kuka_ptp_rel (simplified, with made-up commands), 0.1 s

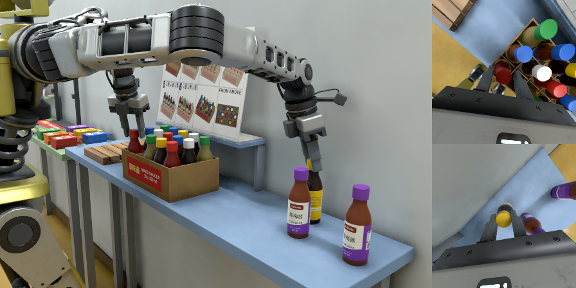R joints 108 67 -123 80 -91 64 -135, 505 -487 140, 22 -13 -97, -51 -86 0, 29. L joints 111 15 -116 124 -95 73 -44, 336 56 144, 22 13 -97, 49 -87 0, 42. Torso joints 429. Base. Camera -213 -1031 390, 61 76 -23, 78 -62 0

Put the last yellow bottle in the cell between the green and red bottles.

R: PTP_REL {A1 1.52, A2 0.28, A3 0.67, A4 0.47, A5 0.01, A6 2.17, A7 0.12}
R: GRIP(18.7)
L: PTP_REL {A1 1.22, A2 0.89, A3 1.13, A4 0.43, A5 1.62, A6 0.71, A7 -1.18}
